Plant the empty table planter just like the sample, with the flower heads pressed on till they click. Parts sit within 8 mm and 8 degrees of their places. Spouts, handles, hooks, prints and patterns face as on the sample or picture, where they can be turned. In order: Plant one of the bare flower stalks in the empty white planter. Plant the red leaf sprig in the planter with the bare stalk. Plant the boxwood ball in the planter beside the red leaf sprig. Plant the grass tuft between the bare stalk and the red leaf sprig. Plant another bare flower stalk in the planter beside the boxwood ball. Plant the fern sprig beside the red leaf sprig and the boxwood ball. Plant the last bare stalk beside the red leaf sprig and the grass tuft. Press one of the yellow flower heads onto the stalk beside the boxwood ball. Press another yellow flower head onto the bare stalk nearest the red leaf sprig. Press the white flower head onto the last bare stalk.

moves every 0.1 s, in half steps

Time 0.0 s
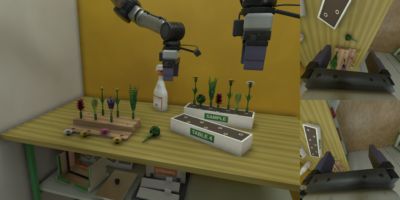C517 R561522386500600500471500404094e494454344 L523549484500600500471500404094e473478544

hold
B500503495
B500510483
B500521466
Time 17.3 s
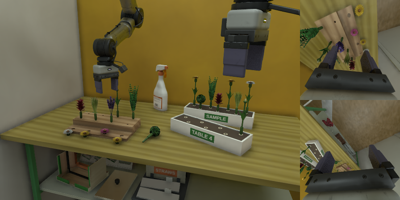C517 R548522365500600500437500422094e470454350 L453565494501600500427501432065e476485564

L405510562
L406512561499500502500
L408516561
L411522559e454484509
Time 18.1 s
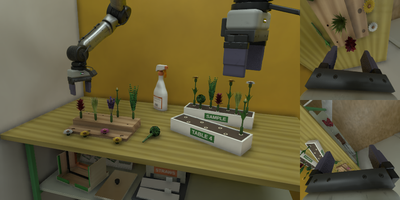C517 R548522365500600500437500422094e470454350 L418575516501600499427500432065e460480568

L487528507
L499516502
hold
hold
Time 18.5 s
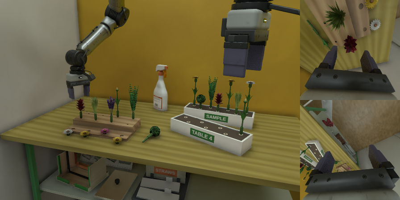C517 R548522365500600500437500422094e470454350 L417579517500600499427500432065e458482566

hold
hold
L504520497
L505540496
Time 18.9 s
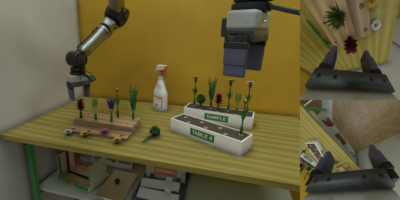C517 R548522365500600500437500422094e471454350 L417582517500600500427500432065e458482566

L506554494
L504556497500500500496
L503550499
L503536499
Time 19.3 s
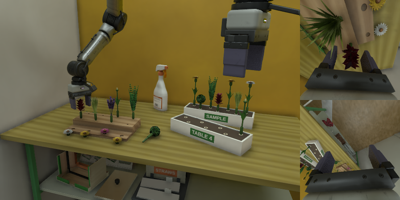C517 R548522365500600500437500422094e471454350 L418591517501600500427500432065e456488562

L500520500
hold
L500500500500500500496
hold
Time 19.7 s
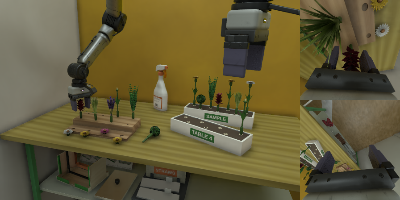C517 R548522365500600500437500422094e471454350 L418594517500600500427500432057e455489560

L500500500500500500496
hold
L500500500500500500496
hold
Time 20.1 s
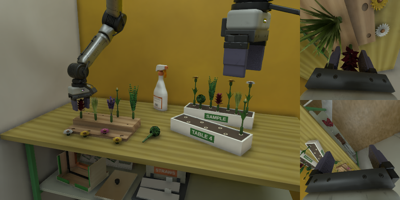C517 R548522365500600500437500422094e471454350 L418594517500600500427500432049e455489560

L500500500500500500496
hold
L500500500500500500496
L500496500
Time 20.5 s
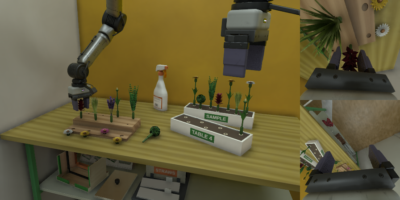C517 R548522365500600500437500422094e470454350 L418594517500600500427500432044e455489560

L500476500500500500496
L500450500e516478520
L502426501502498501496
L505410503500494500500
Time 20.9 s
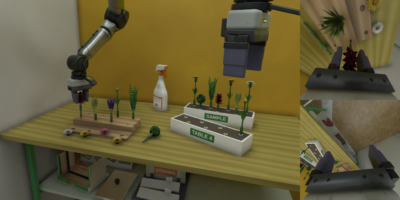C517 R548522365500600500437500422094e471455350 L418582517500600500427500431040e458485564

L520400509500490500496e536444538
L540400515500488500500e569448533
L566414520500486500496e593450525
L584432525500486500500e614450516
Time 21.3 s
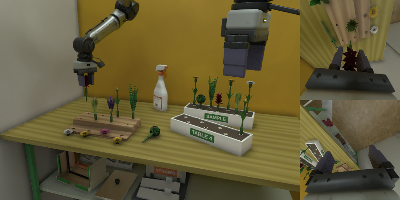C517 R548522365500600500437500422094e471455350 L428563520500600500434500425038e470474571

L597452532500486500506e616448508
L609468534500486500500e614442500
L611484535500484500500
L612494536501484498506
